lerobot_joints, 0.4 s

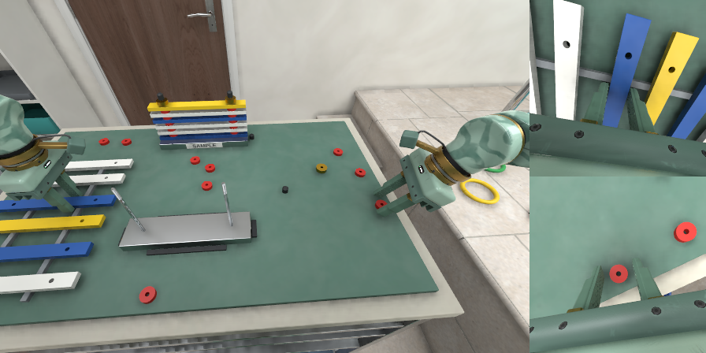R joints 121 73 -125 114 -87 60 -61, 457 -281 29, 13 46 -88, 97 -25 1, 41. L joints 115 65 -114 97 -113 93 -87, 503 394 33, 1 0 -100, -100 0 -1, 27. Torso joints 270. Base. Head -4 46. Camera 174 -5 425, 69 -5 -73, -7 -100 0
{"right_j1.pos": 120.7, "right_j2.pos": 72.6, "right_j3.pos": -124.5, "right_j4.pos": 114.5, "right_j5.pos": -87.2, "right_j6.pos": 60.2, "right_j7.pos": -60.9, "right_grip.pos": 37, "left_j1.pos": 114.7, "left_j2.pos": 64.5, "left_j3.pos": -113.7, "left_j4.pos": 96.5, "left_j5.pos": -113.3, "left_j6.pos": 93.3, "left_j7.pos": -87.4, "left_grip.pos": 25, "t1.pos": 270.0, "forward.pos": 0.0, "left.pos": 0.0, "turn_left.pos": 0.0, "pan.pos": -3.8, "tilt.pos": 46.5}

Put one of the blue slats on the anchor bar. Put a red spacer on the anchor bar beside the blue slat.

{"right_j1.pos": 120.7, "right_j2.pos": 72.7, "right_j3.pos": -124.5, "right_j4.pos": 114.4, "right_j5.pos": -87.1, "right_j6.pos": 60.3, "right_j7.pos": -61.0, "right_grip.pos": 17, "left_j1.pos": 115.4, "left_j2.pos": 64.6, "left_j3.pos": -113.6, "left_j4.pos": 96.5, "left_j5.pos": -113.3, "left_j6.pos": 94.2, "left_j7.pos": -87.9, "left_grip.pos": 14, "t1.pos": 270.0, "forward.pos": -0.1, "left.pos": 0.1, "turn_left.pos": 0.0, "pan.pos": -3.9, "tilt.pos": 46.5}
